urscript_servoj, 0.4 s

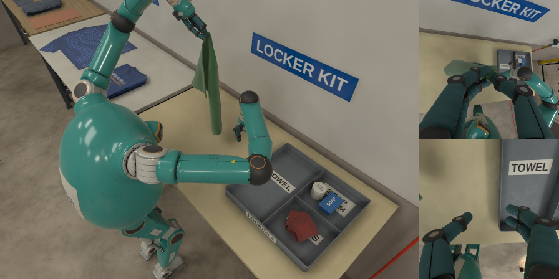R joints 79 69 -56 107 -87 96 -35, 450 -249 994, 0 0 -100, 0 -100 0, 58, tips 0 -38 145, 12 37 146, -12 37 146. L joints 134 45 -55 76 -79 100 -20, 445 -2 1401, 47 -29 -83, -9 -95 29, 0, tips 0 6 145, 12 -4 147, -12 -3 147. Torso joints 477. Base. Camera -169 -784 1856, 43 55 -72, 76 -65 -3
servoj([1.3710, 1.2120, -0.9720, 1.8650, -1.5238, 1.6830, -0.6134]) # right
rq_move(138) # right
set_thumb([0.000, -0.038, 0.145]) # right
set_index([0.012, 0.037, 0.146]) # right
set_middle([-0.012, 0.037, 0.146]) # right
servoj([2.3406, 0.7791, -0.9678, 1.3258, -1.3730, 1.7530, -0.3559]) # left
rq_move(255) # left
set_thumb([0.000, 0.006, 0.145]) # left
set_index([0.012, -0.004, 0.147]) # left
set_middle([-0.012, -0.003, 0.147]) # left
set_torso([0.477])
set_base([0.000, 0.000, 0.0000])

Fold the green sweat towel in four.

servoj([1.3676, 1.2160, -0.9703, 1.8680, -1.5236, 1.6792, -0.6146]) # right
rq_move(136) # right
servoj([2.3425, 0.7763, -0.9692, 1.3250, -1.3740, 1.7537, -0.3534]) # left
set_thumb([0.000, -0.020, 0.128]) # left
set_index([0.012, 0.017, 0.134]) # left
set_middle([-0.012, 0.019, 0.134]) # left
set_base([-0.001, -0.001, -0.0032])
